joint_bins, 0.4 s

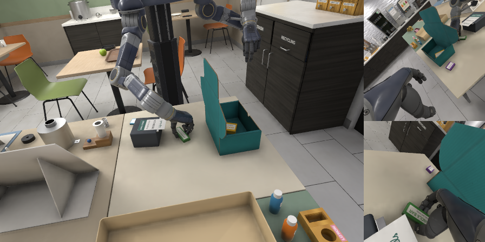R joints 38 52 -58 52 81 -86 -89, 535 -216 795, 0 2 -100, -1 100 2, 31, tips 15 12 124, 24 59 126, 7 59 126, -10 40 66, -22 39 60. L joints 73 67 -71 121 72 -80 9, 422 221 1000, 0 -1 -100, -87 50 0, 70, tips 15 -4 125, 24 -89 126, 6 -89 125, -10 -40 66, -21 -40 59. Torso joints 571. Base. Camera 1210 -513 1363, -76 33 -57, 46 88 -11

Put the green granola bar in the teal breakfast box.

128 128 128 129 128 128 129 39 129 138 127 127 123 127 127 124 126 128 128 124 129 128 125 128 128 128 128 128 128 128 186 128 128 128 128 128 128 128 128 128 128 128 128 128 128 128 128 128 128 128
